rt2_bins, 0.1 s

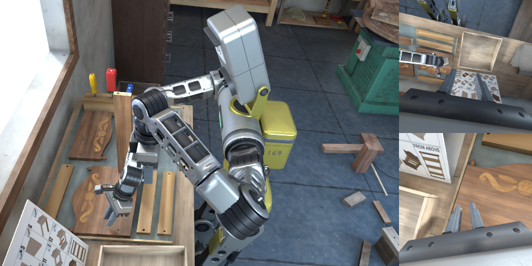R 469 150 65, 38 21 -90, 48 -88 0, 20. L 319 286 488, -1 -1 -100, 3 100 -1, 42. Base. Camera 282 883 1166, -9 -74 -67, -99 2 11

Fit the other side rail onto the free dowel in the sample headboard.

0 128 128 128 128 128 128 208 128 128 128 128 128 128 158 128 128 128
